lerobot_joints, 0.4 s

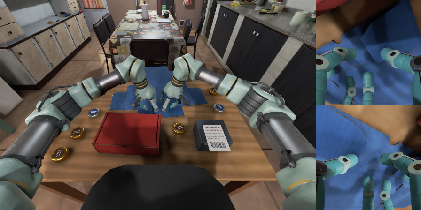R joints 78 20 -76 76 -126 102 107, 580 -45 34, 0 26 -96, -8 96 26, 40, tips 0 -27 146, 25 14 147, -24 14 147. L joints 75 19 -72 80 -132 104 119, 573 30 33, 4 -27 -96, -7 96 -27, 42, tips 0 30 147, 25 -14 147, -25 -14 147. Torso joints 259. Base. Head 0 45. Camera 108 0 517, 70 0 -71, 0 -100 0
{"right_j1.pos": 78.1, "right_j2.pos": 19.8, "right_j3.pos": -75.7, "right_j4.pos": 75.9, "right_j5.pos": -126.3, "right_j6.pos": 101.8, "right_j7.pos": 107.5, "right_grip.pos": 28, "right_thumb_x.pos": 0.0, "right_thumb_y.pos": -27.0, "right_thumb_z.pos": 146.1, "right_index_x.pos": 24.9, "right_index_y.pos": 14.2, "right_index_z.pos": 146.8, "right_middle_x.pos": -24.3, "right_middle_y.pos": 14.0, "right_middle_z.pos": 146.7, "left_j1.pos": 75.3, "left_j2.pos": 18.9, "left_j3.pos": -71.8, "left_j4.pos": 79.5, "left_j5.pos": -132.5, "left_j6.pos": 103.9, "left_j7.pos": 119.0, "left_grip.pos": 29, "left_thumb_x.pos": 0.0, "left_thumb_y.pos": 29.7, "left_thumb_z.pos": 147.2, "left_index_x.pos": 24.7, "left_index_y.pos": -14.1, "left_index_z.pos": 146.8, "left_middle_x.pos": -24.7, "left_middle_y.pos": -14.2, "left_middle_z.pos": 146.8, "t1.pos": 258.8, "forward.pos": 0.0, "left.pos": 0.0, "turn_left.pos": 0.0, "pan.pos": 0.0, "tilt.pos": 45.0}

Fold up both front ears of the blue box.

{"right_j1.pos": 81.7, "right_j2.pos": 25.3, "right_j3.pos": -79.8, "right_j4.pos": 92.9, "right_j5.pos": -138.9, "right_j6.pos": 101.4, "right_j7.pos": 119.4, "right_grip.pos": 29, "right_thumb_x.pos": 0.0, "right_thumb_y.pos": -29.2, "right_thumb_z.pos": 147.3, "right_index_x.pos": 25.2, "right_index_y.pos": 14.3, "right_index_z.pos": 146.9, "right_middle_x.pos": -25.0, "right_middle_y.pos": 14.2, "right_middle_z.pos": 146.9, "left_j1.pos": 80.1, "left_j2.pos": 23.4, "left_j3.pos": -77.9, "left_j4.pos": 95.3, "left_j5.pos": -144.8, "left_j6.pos": 106.7, "left_j7.pos": 129.4, "left_grip.pos": 31, "left_thumb_x.pos": 0.0, "left_thumb_y.pos": 32.1, "left_thumb_z.pos": 147.3, "left_index_x.pos": 25.1, "left_index_y.pos": -14.2, "left_index_z.pos": 146.9, "left_middle_x.pos": -25.1, "left_middle_y.pos": -14.3, "left_middle_z.pos": 146.9, "t1.pos": 258.8, "forward.pos": 0.1, "left.pos": 0.0, "turn_left.pos": 0.0, "pan.pos": 0.0, "tilt.pos": 45.0}
